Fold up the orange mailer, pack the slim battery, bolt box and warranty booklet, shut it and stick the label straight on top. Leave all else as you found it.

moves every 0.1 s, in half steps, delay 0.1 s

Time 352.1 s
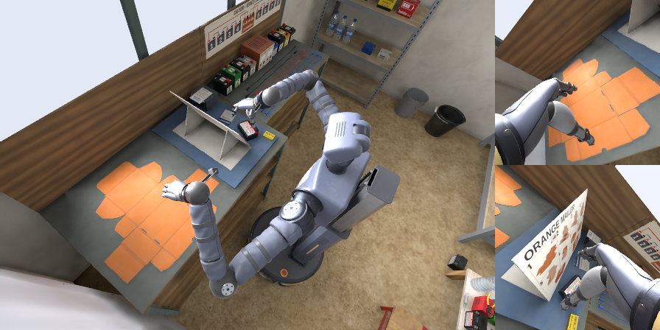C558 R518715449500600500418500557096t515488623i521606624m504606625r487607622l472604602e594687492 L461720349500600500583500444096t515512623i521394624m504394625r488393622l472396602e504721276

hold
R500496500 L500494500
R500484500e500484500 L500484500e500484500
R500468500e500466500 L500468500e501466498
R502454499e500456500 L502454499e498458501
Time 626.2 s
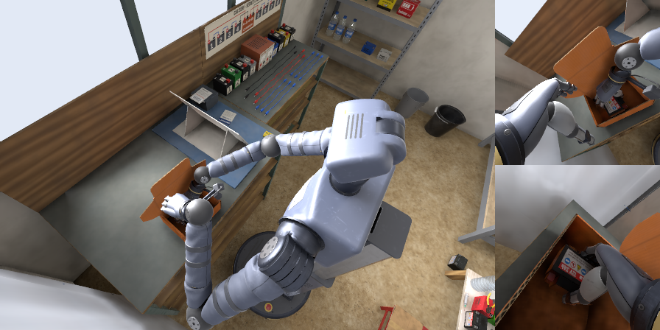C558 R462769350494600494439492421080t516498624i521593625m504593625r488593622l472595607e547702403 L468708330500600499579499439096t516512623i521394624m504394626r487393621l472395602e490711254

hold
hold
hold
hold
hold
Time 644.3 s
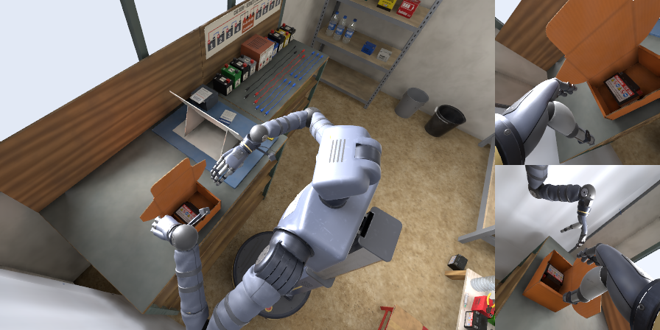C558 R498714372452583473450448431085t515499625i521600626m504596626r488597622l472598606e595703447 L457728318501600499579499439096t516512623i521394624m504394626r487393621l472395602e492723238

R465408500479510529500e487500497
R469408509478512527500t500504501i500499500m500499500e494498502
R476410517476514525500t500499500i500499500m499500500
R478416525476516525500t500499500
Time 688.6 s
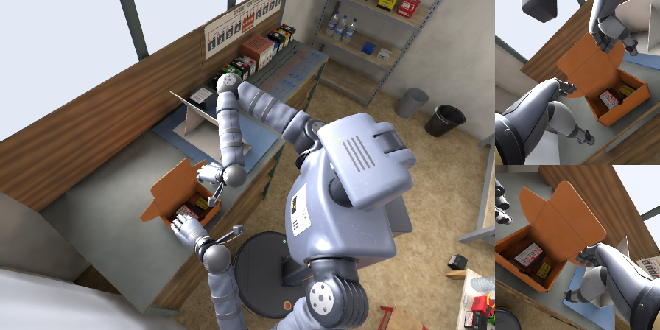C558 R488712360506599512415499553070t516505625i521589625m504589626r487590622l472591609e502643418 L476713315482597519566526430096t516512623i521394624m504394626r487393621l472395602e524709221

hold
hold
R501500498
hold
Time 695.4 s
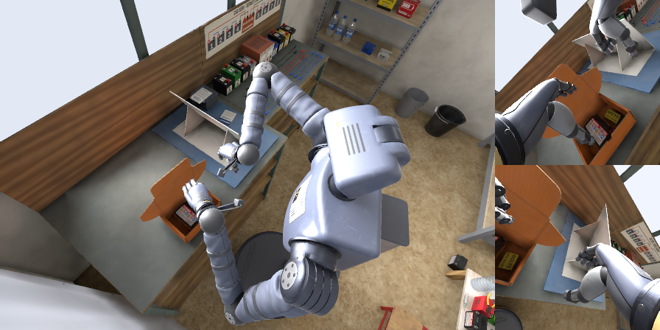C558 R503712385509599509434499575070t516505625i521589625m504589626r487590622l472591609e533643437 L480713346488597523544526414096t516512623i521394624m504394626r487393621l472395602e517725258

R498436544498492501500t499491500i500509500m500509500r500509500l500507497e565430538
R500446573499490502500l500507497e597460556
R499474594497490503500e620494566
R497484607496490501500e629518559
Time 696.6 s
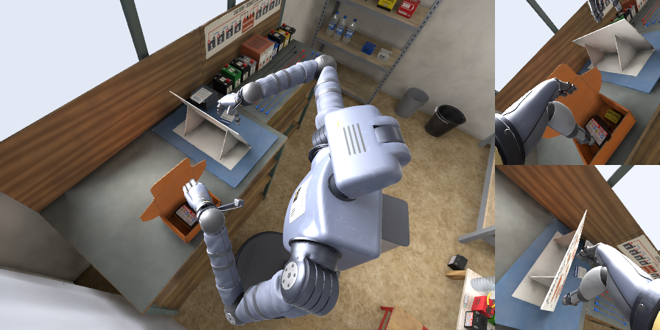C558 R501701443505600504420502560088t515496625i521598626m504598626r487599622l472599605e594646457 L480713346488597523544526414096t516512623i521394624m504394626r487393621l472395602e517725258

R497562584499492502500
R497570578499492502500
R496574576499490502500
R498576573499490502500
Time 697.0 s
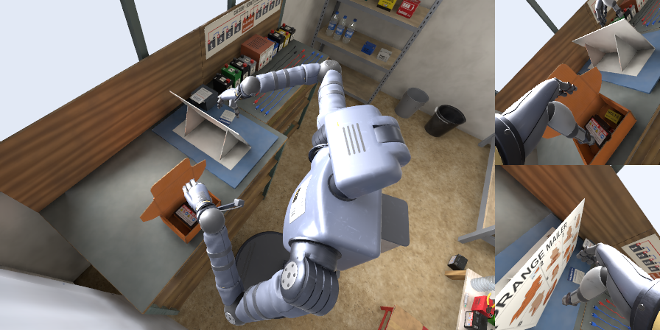C558 R500715462504600503416502554087t515496625i521598626m504598626r487599622l472599605e598649457 L480713346488597523544526414096t516512623i521394624m504394626r487393621l472395602e517725258

R496576574499492502500e480502503
R496576574499492502500e468500503 Le503498497
R495574572498490501500
R495574572498490501500
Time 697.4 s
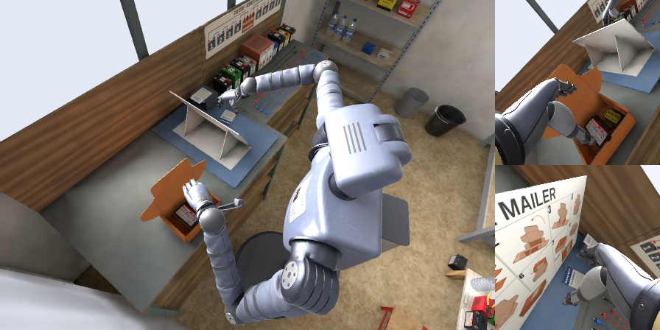C558 R499734481503600501412502547087t515496625i521598626m504598626r487599622l472599605e591650457 L480713346488597523544526414096t516512623i521394624m504394626r487393621l472395602e518724258

R495576572499490502500
R495572572499492502500e446542499
R495568570499492502500e454560492
R498570551e463568487
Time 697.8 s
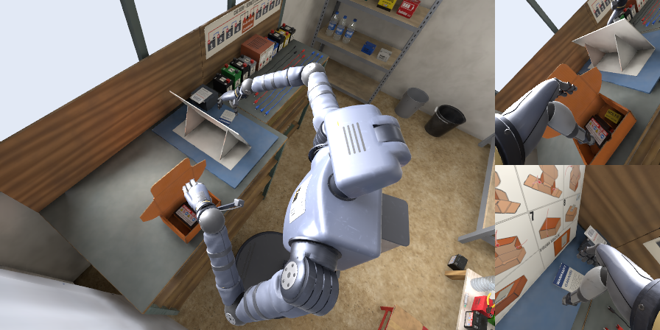C558 R498748495502600500409502542087t515496625i521598626m504598626r487599622l472599605e580659457 L480713346488597523544526414096t516512623i521394624m504394626r487393621l472395602e517725258

R500572529500496500500
R501550510
hold
hold
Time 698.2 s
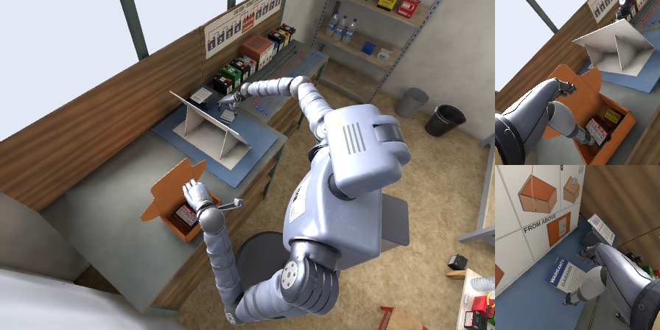C558 R498760501501600499408502540087t515496625i521598626m504598626r487599622l472599605e575669454 L480713346488597523544526414096t516512623i521394624m504394626r487393621l472395602e517724258

R499498498
hold
hold
hold
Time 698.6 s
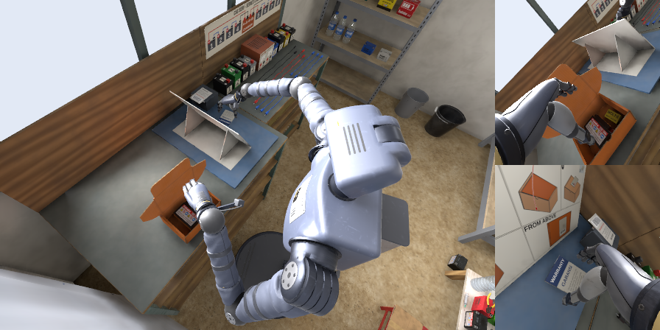C558 R498760501501600500408501540087t515496625i521598626m504598626r487599622l472599605e575668454 L480713346488597523544526414096t516512623i521394624m504394626r487393621l472395602e517724258

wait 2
Rm500498500
Rt500498500i498503500m500483497r500491500l500498501
Rt500495499i496505499m501457480r500468492l502477505
Rt500493499i495506499m502452461r502444467l506449492
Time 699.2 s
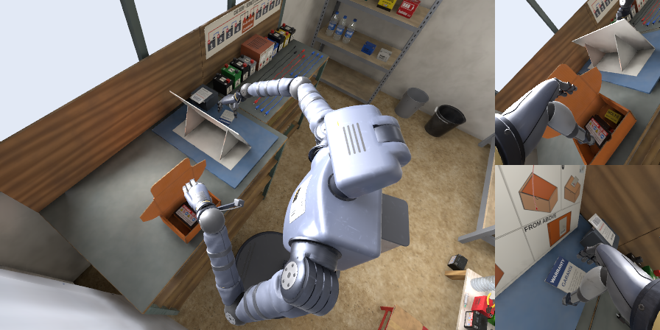C558 R498760500501600500408501540085t514494625i520600625m504588624r487594622l472597606e575668454 L480713346488597523544526414096t516512623i521394624m504394626r487393621l472395602e517724258

Rm502465457r503452450l507443465
Rt501496499i498502499r502475458l504465451
hold
Ri500502499m500499494l500501486
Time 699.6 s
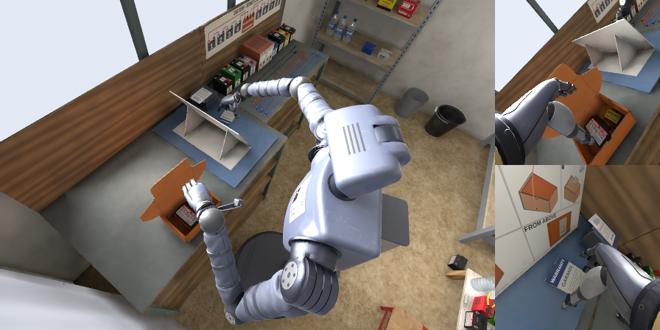C558 R498760500501600500408501540070t515488623i515603625m506544579r490540572l479538564e575668454 L480713346488597523544526414096t516512623i521394624m504394626r487393621l472395602e517724258

Ri500503499m500500496r500500498l501500498
Rr500500498l500500498
Rl500500498
Rm500500499r500500498
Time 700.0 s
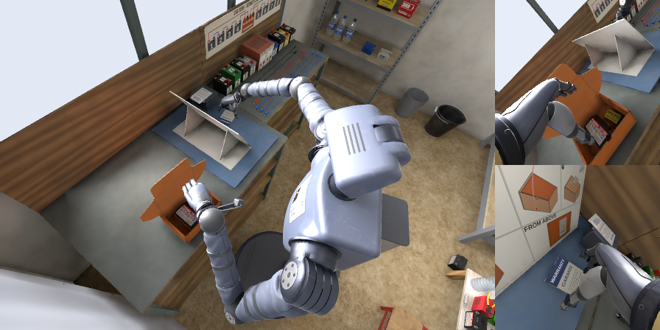C558 R498760501501600500408501540072t515487623i515604624m506544575r490540570l479538561e575668454 L480713346488597523544526414096t516512623i521394624m504394626r487393621l472395602e517724258

Rr500500498l500501499
hold
Rr500500498
hold
Rr500501499
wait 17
R500520506501500502500t500505501i500495501
R499538511501502502500
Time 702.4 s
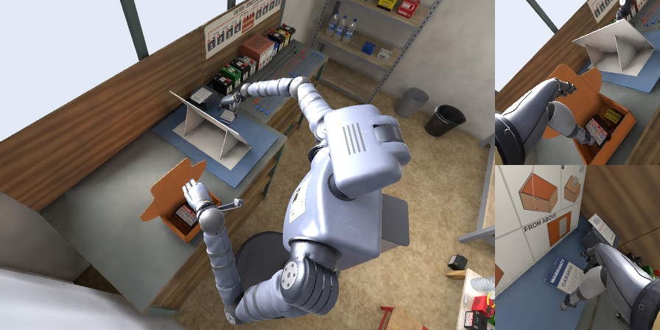C558 R498760501501600500408501540072t515487623i515605624m506544574r490540566l478539560e574670454 L480713346488597523544526414096t516512623i521394624m504394626r487393621l472395602e517724258

R500540508t500505501i500495501
R501532504t500506501i500499500
R500522500t500514502i500492501m500500498r500500498l501500498
R499512498t500504501i500504499m501500500r500500499l501500500
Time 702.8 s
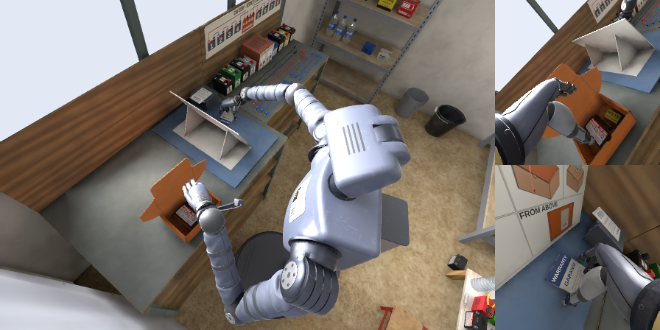C558 R498768502501600499409501541059t515495624i515594627m506544574r490540566l478539560e571677451 L480713346488597523544526414096t516512623i521394624m504394626r487393621l472395602e517724258

R501508498t500511502i500495501m500500498r500500498l500500499
Rt500516501i500488501m500500497r500500497l500500497
Rt500517500i500485501l501500497
Rt501519500i501483501m500500497r500500497
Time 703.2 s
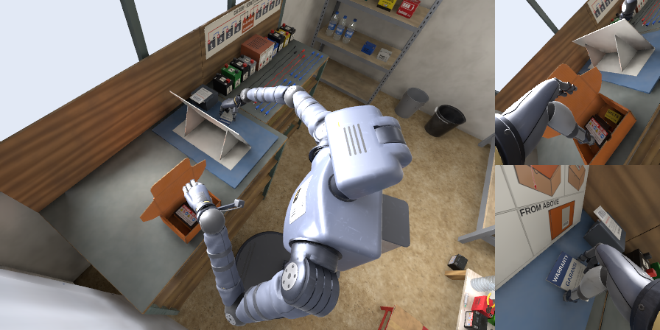C558 R498768502500600500409500541048t515504626i515591628m506544571r490540564l478540557e571677451 L480713346488597523544526414096t516512623i521394624m504394626r487393621l472395602e518724258

Rt501515500m500500497r500500497l501501498
Rt501511500i501489501m500500497l500500498
Rt500506500i500494501m500500497r500500497l500500498
Rt500503500i500497500m500500497r500501497l500500498
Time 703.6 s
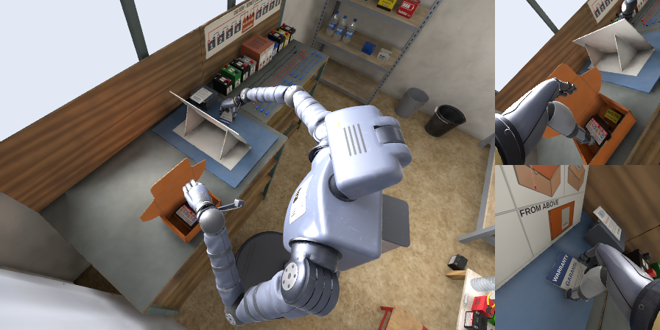C558 R498768502500600500409500541046t515506626i515590628m506544568r490540560l479540554e571677451 L480713346488597523544526414096t516512623i521394624m504394626r487393621l472395602e517724258

Rt500502500i500496500m500500497l500501498
Rt501512500i501486501m500501498
Rt501522499i501476500r500501499l500501499
R502514499t501523499i501475500m500501499r500501499l500501499
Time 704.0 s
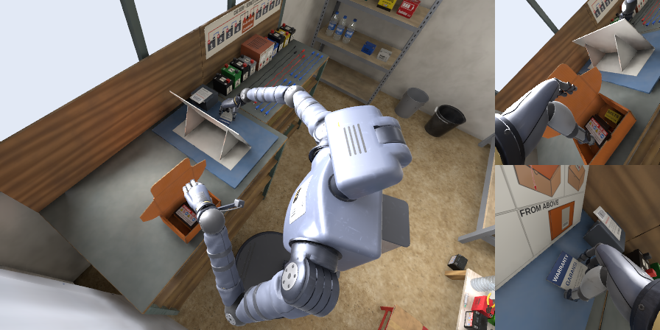C558 R498768502500600500409500541047t515506626i515591627m506544564r490541558l478541552e571677451 L480713346488597523544526414096t516512623i521394624m504394626r487393621l472395602e517724258

R502518499t501523498
R504524499i502476499m500500499r500501499
R504528499l500500499
R504532499t502524498r500501499
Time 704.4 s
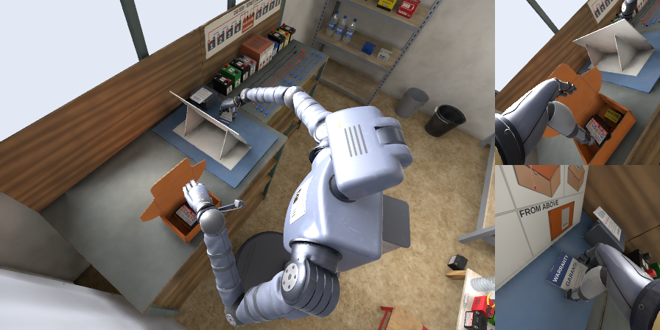C558 R498768502499600500409499541046t515506626i515589627m506545564r490542557l478542552e570678450 L480713345488597523544526414096t516512623i521394624m504394626r487393621l472395602e518724258

R504538499
R504540499
R505542496
hold
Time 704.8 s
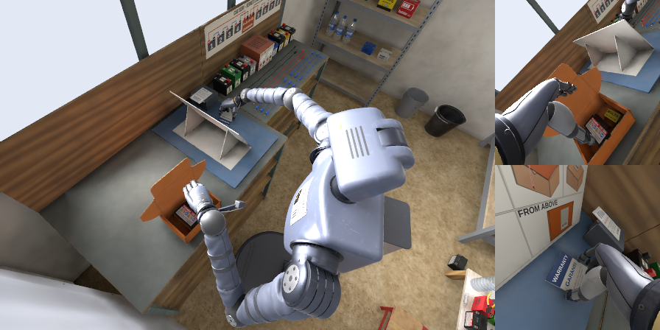C558 R498768502499600500409499541046t515506625i515589627m506545563r490543556l478542551e569679450 L480712344488596524544526414096t516512623i521394624m504394626r487393621l472395602e518724258

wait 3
Rt501526497i501476498m500500499
hold
hold
Rt502528497i502473498
hold
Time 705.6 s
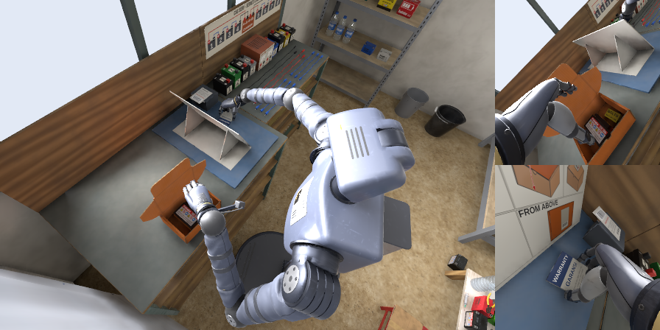C558 R498768502499600500409499541047t515505625i515589627m506545562r490543556l478542551e569679450 L480712345488596524544526414096t516512623i521394624m504394626r487393621l472395602e518724258

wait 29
R503538497
R504534499
R506532498
R505528496
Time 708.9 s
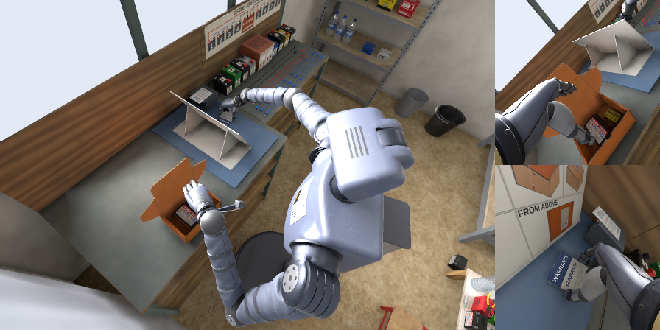C558 R498768502499600500409499541045t515507625i515589627m506545562r490543556l478542551e570679450 L480713345488597523544526414096t516512623i521394624m504394626r487393621l472395602e517724258

hold
hold
hold
hold
hold
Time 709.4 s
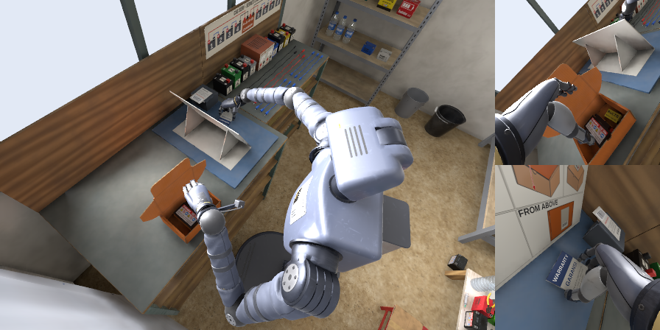C558 R498768502499600500409499541045t515507625i515589627m506545562r490543556l478542551e570679450 L480713345488597523544526414096t516512623i521394624m504394626r487393621l472395602e517724258

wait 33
R503524497
R504522499
R504520499
R505516496
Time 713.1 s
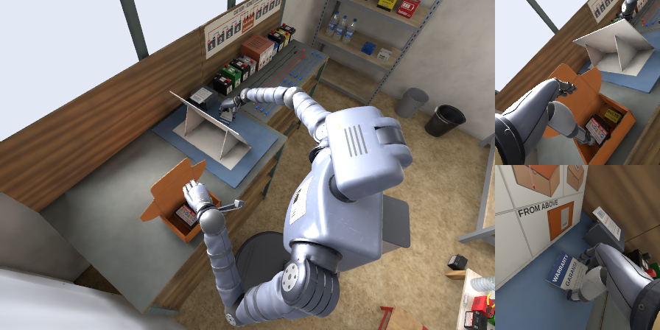C558 R498768502499600500409499541045t515507625i515589627m506545562r490543556l478542551e570678450 L480713345488597523544526414096t516512623i521394624m504394626r487393621l472395602e517724258

hold
hold
Rt502524498i502475498
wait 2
Rt501518499i501480499m500500501l501500501
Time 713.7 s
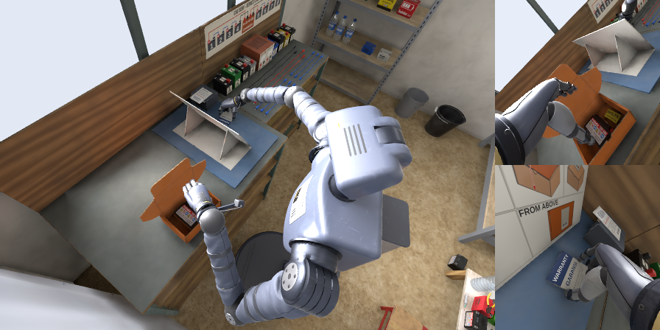C558 R498768502500600500409500541044t515508625i515590626m506545562r490543556l478542551e571678451 L480713345488597523544526414096t516512623i521394624m504394626r487393621l472395602e517724258

Rt501512500i501486500m500500502r500500501
Rt500506500i500492500m500500503r500499502l501499502
Rt500502500i500496500m500499504r500499503l501499503
Rm500499504r500499504l500499503
hold
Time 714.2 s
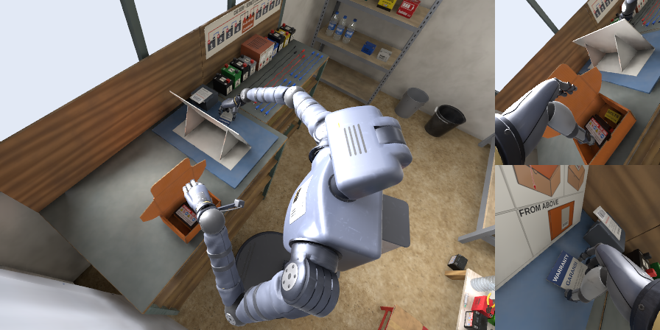C558 R498768502500600500409500541045t515507625i515591626m506544567r490542560l479540554e571678451 L480713345488597523544526414096t516512623i521394624m504394626r487393621l472395602e517724258

hold
Rm500500502r500499501l501499502
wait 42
R502514499
R502512499
R502514499r500500501
R504516499
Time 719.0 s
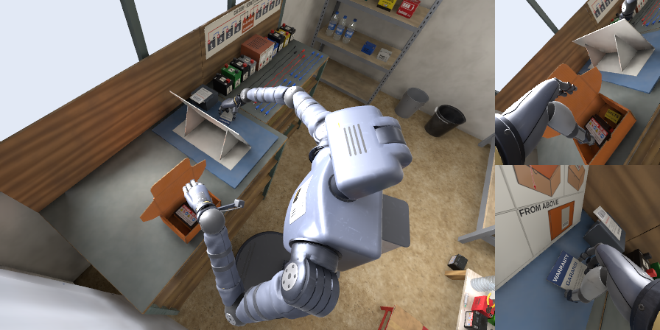C558 R498768502500600500409500541046t515506624i515590626m506544570r490541562l479539556e570678451 L480713345488597523544526414096t516512623i521394624m504394626r487393621l472395602e517724258

R504518499
R504522499i500494501
R504524499t500504500i500493501r499500499
R504526499t500506501i500494501l500501499
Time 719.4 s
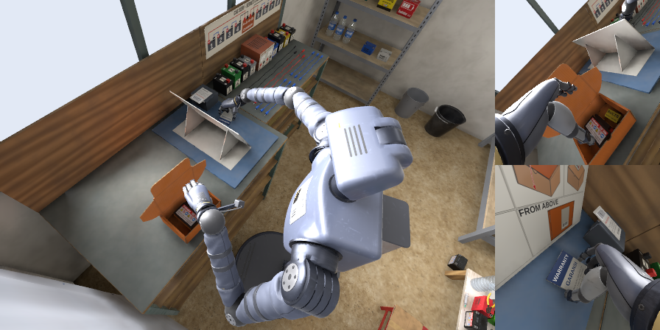C558 R498768502499600500409499541045t515506624i515590626m506544570r490541562l479539556e570679450 L480713345488597523544526414096t516512623i521394624m504394626r487393621l472395602e517724258

Rt501508500i500491500m500500499
Rt501510500i500490500
hold
Rt501511499i500488500m500500499r500501499l500500499
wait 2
Rt501512498r500500499
Rt501514498i501486500
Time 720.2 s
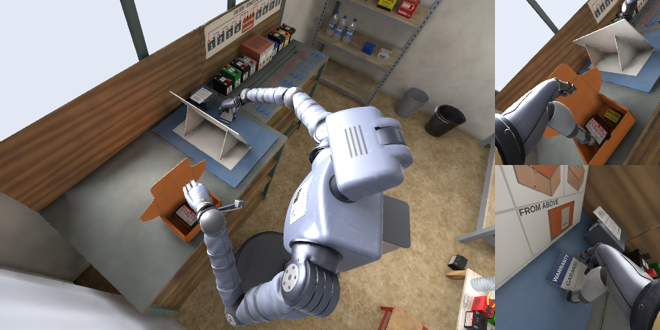C558 R498769502499600500409499541046t515506624i515590625m506544568r490541561l478540555e570679450 L480713345488597523544526414096t516512623i521394624m504394626r487393621l472395602e517724258

hold
Rt500509499i500488501m500500499
Rt500506499i500490501
Rt500504499i500492501m500500501r500500501
hold
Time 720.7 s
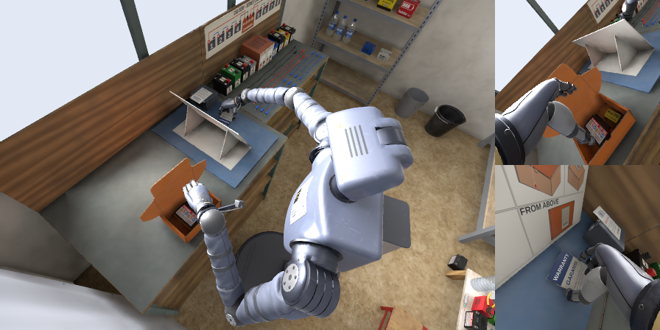C558 R498769502499600500409499541044t515509623i516592625m506544568r490541561l478540555e571679450 L480713345488597523544526414096t516512623i521394624m504394626r487393621l472395602e517724258

Rm500500502l501500501
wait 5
R499524498
hold
hold
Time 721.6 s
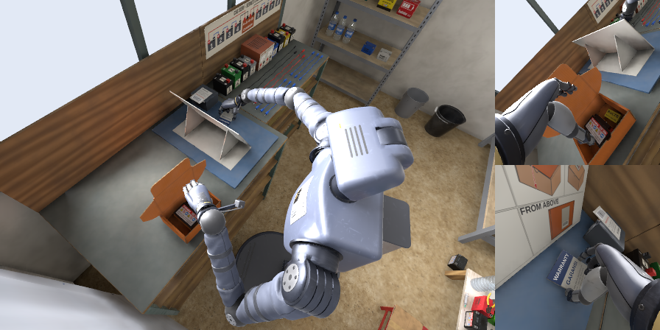C558 R498769502499600500409499541044t515509623i516592625m506544569r490541561l479540556e571679450 L480713345488597523544526414096t516512623i521394624m504394626r487393621l472395602e517724258

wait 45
R499522498
R499516498
R500512500
R500510500
hold
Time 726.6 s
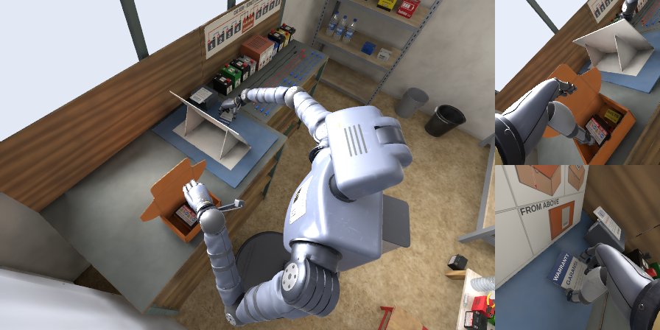C558 R498769502499600500409499541044t515509623i515591625m506544569r490541561l479540556e571678451 L480713346488597523544526414096t516512623i521394624m504394626r487393621l472395602e517724258

R499508498
R499506498
R500506500m500500501r500500501
hold
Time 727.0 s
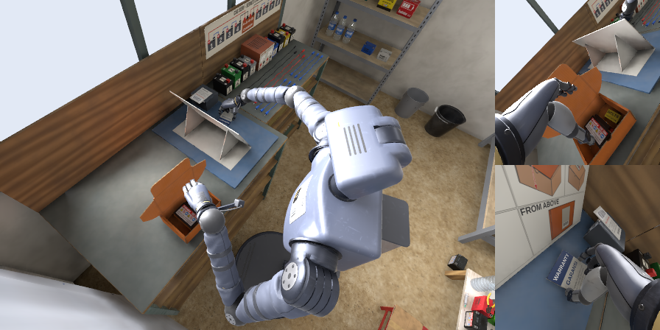C558 R498768502500600500409500541043t515509623i515591625m506544569r490541561l479540556e571678451 L480713346488597523544526414096t516512623i521394624m504394626r487393621l472395602e517724258

hold
R499504498l500500501
hold
Rt500505500i500490501m500500499
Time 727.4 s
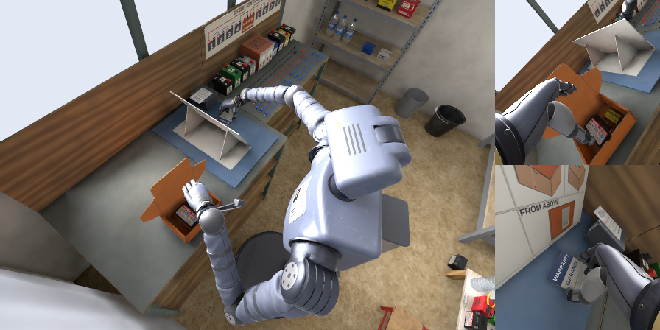C558 R498768502500600500409500541042t515510622i515591626m506544570r490541562l479540556e571677451 L480713346488597523544526414096t516512623i521394624m504394626r487393621l472395602e517724258

Rt500506499i500489500r500500499l500500499
Rt500507499i500488500m500500498
R504506499t501507500i501488500
Rt501508499i501487500r500500499l501500499
Rt501509499i501486500m500500499r500500499
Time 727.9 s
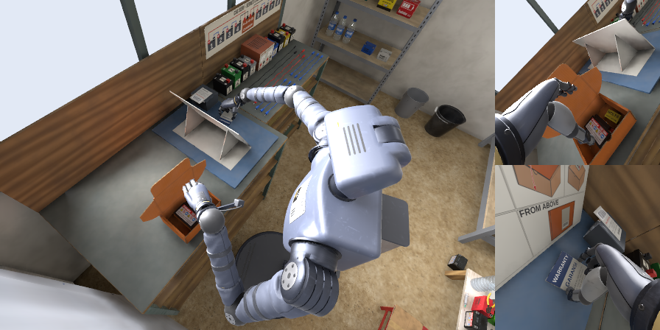C558 R498768502500600500409501541039t515512622i515588626m506544568r490541561l479540555e571677451 L480713346488597523544526414096t516512623i521394624m504394626r487393621l472395602e517724258

Rt501511499i501485500m500500499r500500498l501500499
hold
Rt501513498i501483499m500500499l500501499
Rt501514498i501481499m500500498r500501499l500501499
hold
Rt501516498i501479499r500501499l500500499
Rt501517497i501478498m500501499r500501499
Rt501519497i501477498m500501499r500500498l500500499
Rt501520497i501476498
Rt502521496i502475498m500500499r500500499l500501499
Rt502522496i502474498
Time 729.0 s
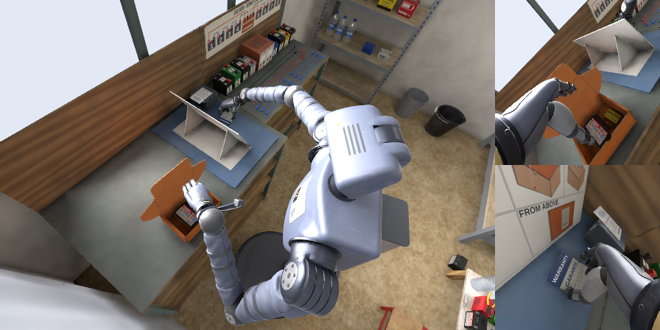C558 R498768502501600500409501541039t516512623i516588626m506545563r489543557l478542552e571677451 L480713346488597523544526414096t516512623i521394624m504394626r487393621l472395602e517724258

Rt502523495i503473497m500500498r499501499
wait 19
R500500500t504519497i501477498l500500499
R501500498t499507499i500491500
Rt500499500i500501500l500500501
R502498499t499498500i500503500l500500501
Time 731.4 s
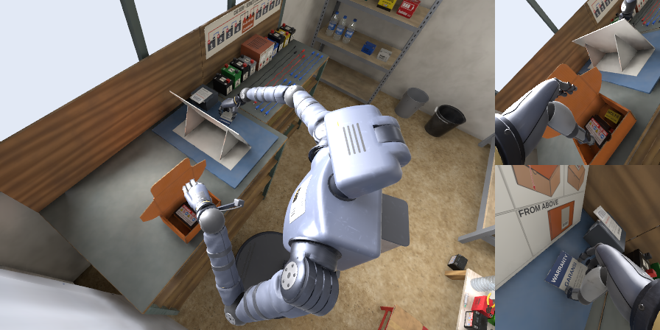C558 R498768502501600499409501541039t516512623i516588626m506545563r489543556l478542551e571677451 L480713346488597523544526414096t516512623i521394624m504394626r487393621l472395602e517724258

R502498499t500497501i500503500
Rt500496501i500504500
Rt500491502i500505500m500499505r500500503l500500501
Rt499487501i499504500m500499506r500498506l501498503
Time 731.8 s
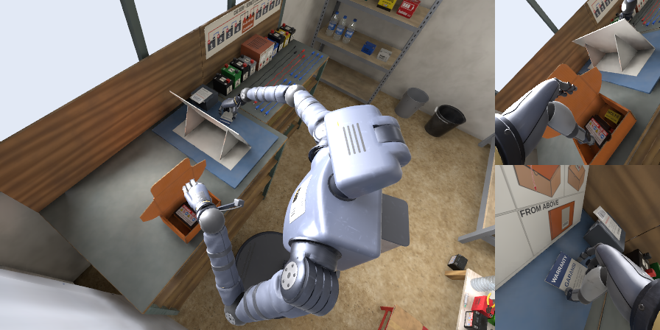C558 R498768502501600500409501541044t516509624i516592626m506545563r489543557l477542552e572677451 L480713346488597523544526414096t516512623i521394624m504394626r487393621l472395602e517724258

Rt499486500i499503500m500500506r500499504l501499503
Rt499493500m500500506r501497504l501498506
Rt500499500m500500505r501498504l501499504
Rm500500504
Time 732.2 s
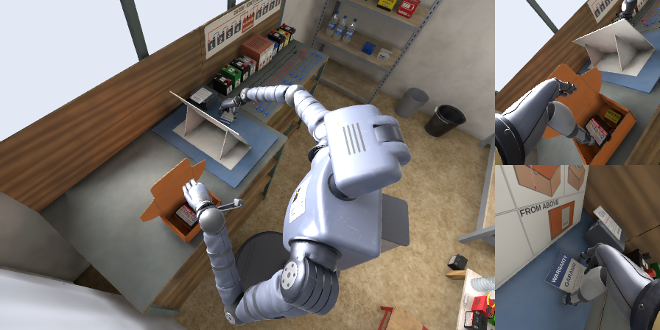C558 R498768502501600500409501541060t515495624i515596626m506544571r490540562l478540557e572677451 L480713346488597523544526414096t516512623i521394624m504394626r487393621l472395602e517724258

Rr500500502l501500501
Rm500500501r500501501l500500501
hold
hold
Rr500500501
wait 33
R500500500501500502500t500504500i500496500
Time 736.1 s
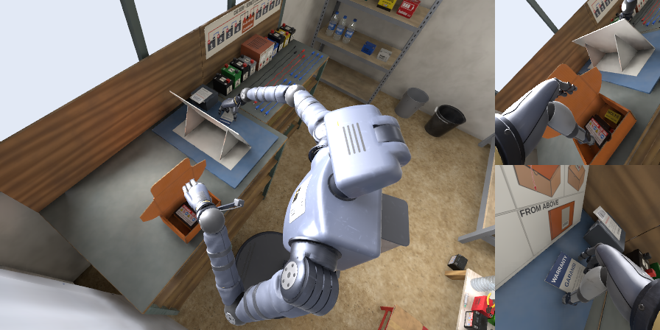C558 R498768502501600500409501541058t515497625i515596626m506544574r490540566l478539559e572677451 L480713346488597523544526414096t516512623i521394624m504394626r487393621l472395602e517724258

R500502500501500504500t500510501i500491501m500500499r500500499
R502504499501500504500t500502500i500499500m500500501r499500500
R501504498t500509501i500491501m500500499r500500499
Rt500521499i501480499m500500497r500500497l501500497
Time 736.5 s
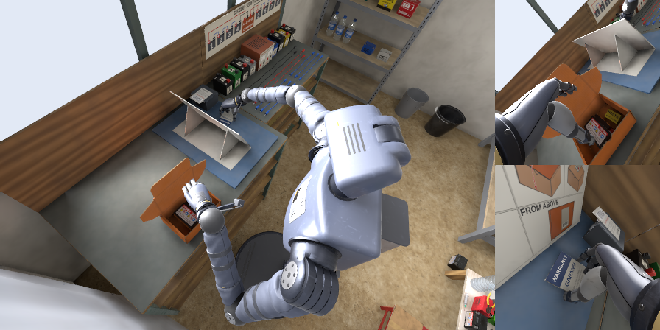C558 R498768502498600500409498541048t515503625i515589627m506544574r490540566l478539559e573677451 L480713346488597523544526414096t516512623i521394624m504394626r487393621l472395602e517724258

Rt501523499i502478499
Rt501516499i501487499m500500497r500500497
Rt501508500i501495500m500500497r500500497l500500498
Rt501506499i500495499m500500497r500500497l500500498
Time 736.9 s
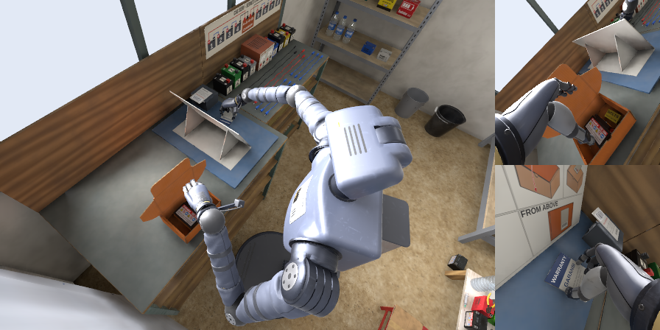C558 R498767502498600501409498541036t515512625i516581626m506544570r490540562l479539556e573677451 L480713346488597523544526414096t516512623i521394624m504394626r487393621l472395602e518724258

Rt501502500i500498499m500500497r500500497l500501498
Rt501500500i499501499m500500497r500500497l501501498
Rt500498500i499503499m500500497r500501498l500501498
Rt500497500i499504500m500500499
Rt500494500i500507501m500500501r499502501l500500501
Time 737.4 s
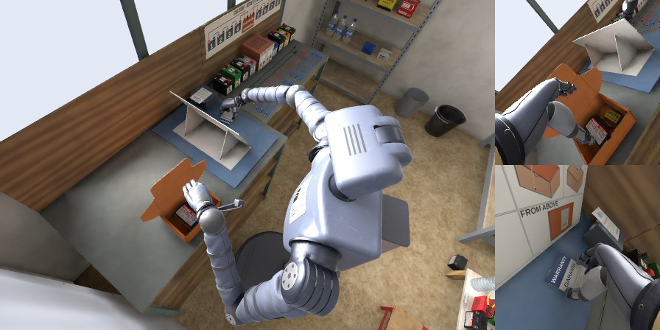C558 R498768502498600500409498541037t515511625i515582625m506544565r491540559l479541553e572677451 L480713346488597523544526414096t516512623i521394624m504394626r487393621l472395602e517724258

Rt500494500i500507501m500500503r499501502
Rt500494500m500500504r500500503l500499503
Rt500490500i500504500m500500507r500497504l501498504
Rt501489499i500503499r500498504
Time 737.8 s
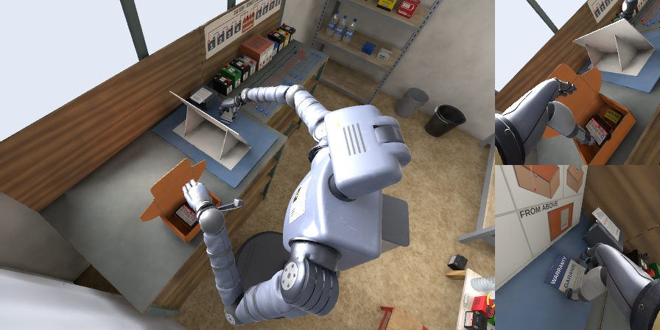C558 R498768502498600500409498541043t514509624i515590626m506544569r490541561l478540555e572677451 L480713346488597523544526414096t516512623i521394624m504394626r487393621l472395602e517724258

Rt501488499m500500504l501499503
Rt501490499r500500502l500500502
Rt500498500r500501501
Rt500500501r500501501
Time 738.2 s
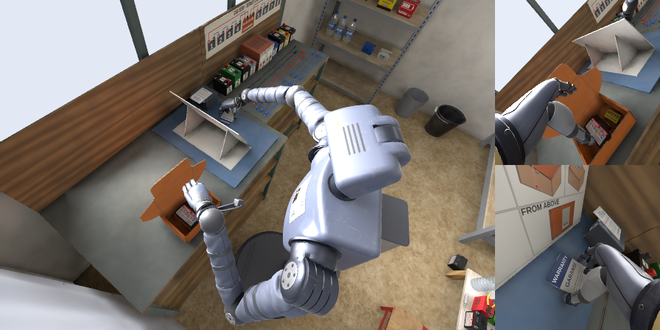C558 R498769502498600500409499541055t515498624i515592625m506544574r490539565l479539559e572677451 L480713346488597523544526414096t516512623i521394624m504394626r487393621l472395602e517724258

Rt500502500r500501501
Rt500502500
Rt500502500
Rt500502500
Rt500503500
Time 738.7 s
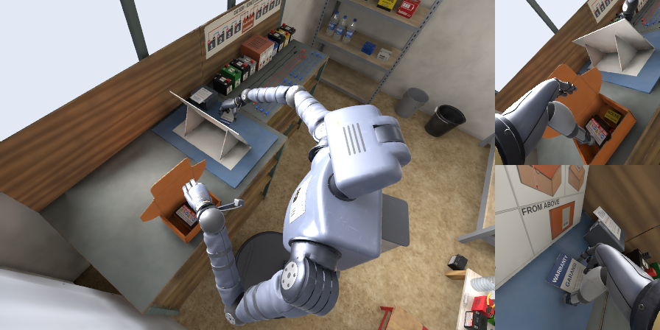C558 R498768502498600500409499541053t515500624i515592625m506544574r490540566l479539559e573677451 L480713346488597523544526414096t516512623i521394624m504394626r487393621l472395602e517724258

hold
Rt499504500
hold
Rt499503501
Rt500503501
hold
hold
hold
hold
hold
hold
hold
hold
hold
hold
hold
hold
Rt500503500
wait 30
Rt501503500
Rt501503501
hold
hold
hold
hold
hold
hold
Rt500502499
hold
hold
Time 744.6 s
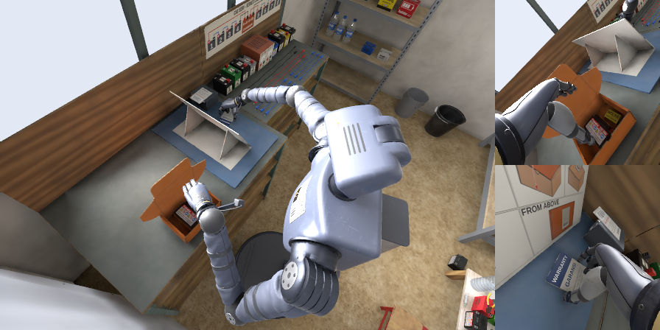C558 R498768502499600500409499541051t515502624i515592625m506544574r490540566l479539559e572677451 L480713346488597523544526414096t516512623i521394624m504394626r487393621l472395602e517724258

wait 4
R500504500
R500506500t500501501
R500506500
hold
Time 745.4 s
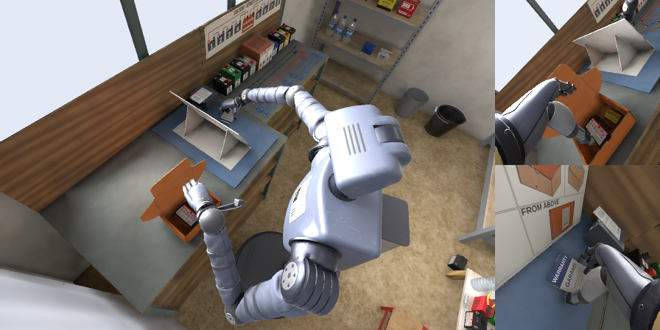C558 R498768502498600500409498541052t515501624i515592625m506544574r490540566l479539559e572678451 L480713346488597523544526414096t516512623i521394624m504394626r487393621l472395602e517724258

R500508500
hold
Rt501502500
R501502502500500500500
